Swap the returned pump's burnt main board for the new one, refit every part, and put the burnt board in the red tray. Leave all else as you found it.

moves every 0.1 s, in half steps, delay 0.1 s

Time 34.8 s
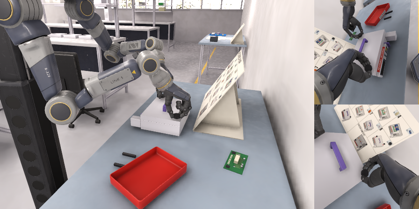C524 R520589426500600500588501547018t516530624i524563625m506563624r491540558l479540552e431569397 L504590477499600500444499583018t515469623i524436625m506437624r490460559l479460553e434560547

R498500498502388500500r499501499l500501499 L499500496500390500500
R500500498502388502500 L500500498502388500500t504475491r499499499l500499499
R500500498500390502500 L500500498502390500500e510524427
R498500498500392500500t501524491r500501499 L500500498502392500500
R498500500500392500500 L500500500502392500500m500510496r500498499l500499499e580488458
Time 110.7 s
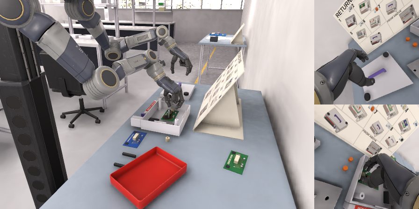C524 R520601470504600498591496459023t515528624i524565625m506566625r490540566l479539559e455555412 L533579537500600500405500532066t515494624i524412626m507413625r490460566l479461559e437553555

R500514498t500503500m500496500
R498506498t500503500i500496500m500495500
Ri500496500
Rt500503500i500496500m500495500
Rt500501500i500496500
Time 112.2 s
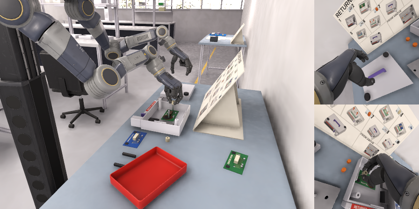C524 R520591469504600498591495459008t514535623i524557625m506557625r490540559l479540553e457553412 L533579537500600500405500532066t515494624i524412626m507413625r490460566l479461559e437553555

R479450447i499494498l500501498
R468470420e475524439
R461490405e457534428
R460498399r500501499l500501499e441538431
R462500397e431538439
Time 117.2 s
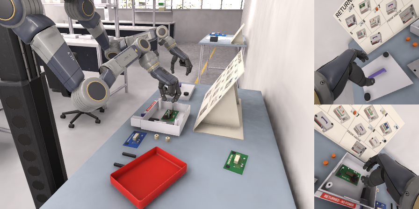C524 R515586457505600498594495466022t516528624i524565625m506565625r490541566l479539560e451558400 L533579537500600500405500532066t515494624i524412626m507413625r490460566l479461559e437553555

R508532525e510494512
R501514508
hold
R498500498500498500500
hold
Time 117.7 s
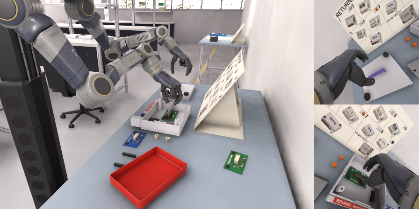C524 R517591461505600498594495467022t516528624i524565625m506565625r490541566l479539560e453557402 L533579536500600500405500532066t515494624i524412626m507413625r490460566l479461559e437553555

hold
hold
R498514498
R498530498
R498536498
R498534498
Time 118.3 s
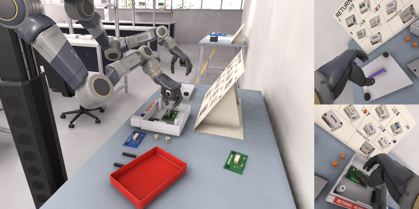C524 R517595461505600498594495467022t516528624i524565625m506565625r490541566l479539560e451559402 L533579537500600500405500532066t515494624i524412626m507413625r490460566l479461559e437553555

R498532498
R498530498t499503500i500496500m500497500
R498524498t499504500i500495500m500496500
R498514498t500504500i500495500m500496500
R498506498t500504500i500495500m500496500
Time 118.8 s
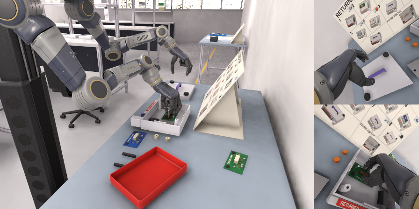C524 R517603461505600498594495467016t515531624i524561625m506562625r490541566l479539560e449560402 L533579537500600500405500532066t515494624i524412626m507413625r490460566l479461559e437553555

Rt500504500i500495500m500496500
Rt500504500i500495500m500496500
Rt500504500i500501500m500495500
Rt500502499i499498499m500499500
Rt501507498i499496499m500499499r500500499l500500499
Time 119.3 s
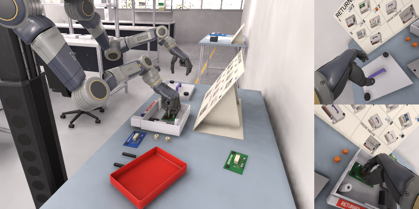C524 R517604461505600498594495467010t515534625i524558626m506558626r490541566l479539560e449560402 L533579537500600500405500532066t515494624i524412626m507413625r490460566l479461559e437553555

Rt501511496i499493498m500497497r500500497l500500497
Rt501512496m499495497
R497496496i499493497r500500497
R498472498r500500497l501500498
R498446498l501501498
R498434498r500500497l501501498
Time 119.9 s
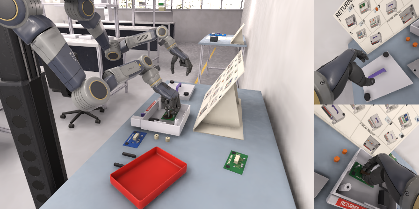C524 R517600461505600498594495467008t515535624i524557625m506558624r490541562l479540556e450559402 L534579537500600500405500532066t515494624i524412626m507413625r490460566l479461559e437553555

R497436494r499500497l500500498e520484497
R494440475500502500500e511490484
R489450449500504500500r500501497l500500498e495500470
R483472424500506500500e472516456
R478490406500508500500e455526449
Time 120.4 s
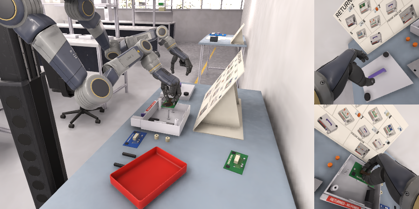C524 R515585454505600498594494466008t515535624i524557625m506558624r490541558l479540553e449559396 L534579537500600500405500532066t515494624i524412626m507413625r490460566l479461559e437553555

R477498401500508500500r499501498l500501499e443528451
R477500402500508500500e438526458
R477500402500508500500
R479500402500508500500
R479500402498508500500
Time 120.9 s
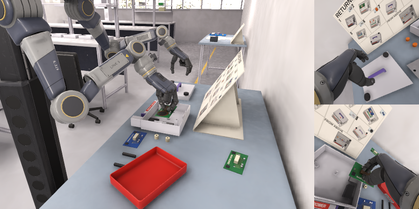C524 R510584427505600499591494459008t515535624i524557625m506558624r490542556l478541552e431567385 L533579536500600500405500532066t515494624i524412626m507413625r490460566l479461559e437553555

R477500402498508500500
R477500402500508500500e433516501
R477500402500508500500
R477500402498508500500
R479498400498510500500
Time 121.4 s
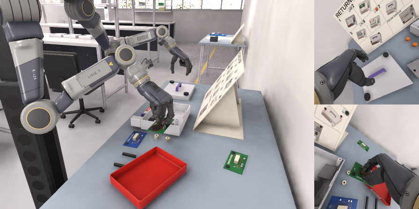C524 R504585401505600498588495452008t515535624i524557625m506558624r490542556l478541552e412572388 L533579536500600500405500532066t515494624i524412626m507413625r490460566l479461559e437553555

R479498400500510500500
R477500402500508500500
R477504404498508500500
R478512410498508500500
R485542438
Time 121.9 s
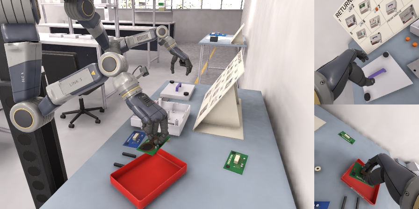C524 R499585374504600497583495445008t515535624i524557625m506558624r490542556l478541552e405573394 L533579536500600500405500532066t515494624i524412626m507413625r490460566l479461559e437553555

R493566469500502500500
R496550489
R497520496
hold
hold
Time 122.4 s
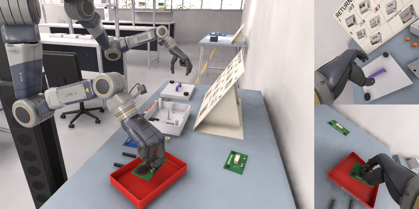C524 R497596368504600497583495444008t515535624i524557625m506558624r490542556l478541552e402574402 L533579537500600500405500532066t515494624i524412626m507413625r490460566l479461559e437553555

R498500500
hold
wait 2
R496530501500504500500
R496556501502508502500
R498550502
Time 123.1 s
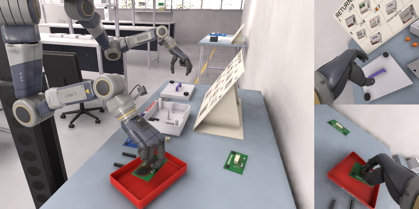C524 R497600368504600497581495442008t515535624i524557625m506558624r490542556l478541552e401574405 L533579536500600500405500532066t515494624i524412626m507413625r490460566l479461559e437553555

R498528500500502500500
R498514500
hold
hold
Rt501506498i499496499m500498499 L496502454500502500500t500491500i500507500m500508500e503502495
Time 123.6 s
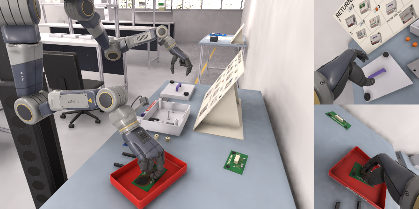C524 R497606368503600498580496441008t514535624i524557625m506558625r490542556l478541552e401573406 L533579537500600500405500532066t515494624i524412626m507413625r490460566l479461559e437553555

Rt500499500i500499500m500499500 L493504410500506500500t500488500i500511500m500512500
Rt500498500i500502500m500501500 L491502390500506498500t500488500i500511500m500512500
Rt500497500i500503500m500503500 L491502390500506498500t500489500i500512500m500512500
L491502392500506498500t500491500i500513500m500512500
R498496498 L492504394500506498500t500491500i500506500m500506500e524504476
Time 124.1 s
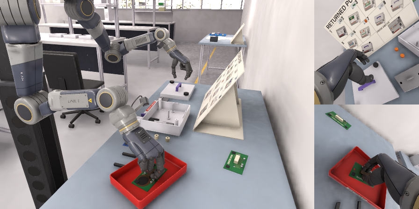C524 R497606368503600498581496441011t514533624i524558625m506560625r490542556l478541552e401573406 L532580513501600500407501537038t515480624i524427626m507428626r490460566l479461559e440556548

R498476498 L492504394498506498500t500497500i500506500m500505500e528502477
R498450498i500501500 L492502394498506498500t500497500e532500472
R498426500i500502500r500499502l500499502 L492502394500506498500t500499499i499504499m500503499e535500468
R498410498r500498506l500499504e520496428 L490502394500506498500t500493498i499504498m500504498r500499498l500500499e537498465
R498404498m500501500l500499503e527492412 L490504396500506498500t500498500i500500499m499500500r500499500l500500501e540496463
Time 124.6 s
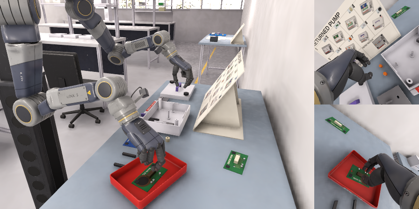C524 R497594368504600497580496441015t514532624i524561625m506561625r490541557l478541552e404573397 L530582484502600499409502542023t516473624i524436625m507435625r490460566l479461559e449556540

R497408496l501498503e535486411 L492504396500506498500i500498501m500499501l500500501e542492460
R502424498500492500500r500500502l501498503e537482421 L492504396498506498500m500498501r500500501l500500501e543490456
R507444495500484502500r500500502e532480436 L492502396498506498500
R507468495502476502500r500500502e519484456 L492502396500506498500
R507486495502470502500t501500501r500500502l501500501 L490504396500506498500
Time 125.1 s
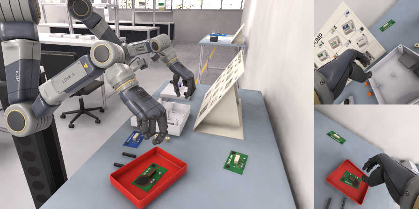C524 R498574367503600497585496448016t514532624i524562625m506562625r490540563l479538557e411569379 L529583455503600498412503547022t515471624i523434626m506435625r490459566l478461560e461553528

R507496493500468502500r500500502l500501501 L490504396498506498500
R509498494500468502500 L490502396498506498500
R511498494502468502500l500501501 L492502396497506496500
R511498492502468502500 L492502404497506496500e529474434
R511498492500468502500 L494500442
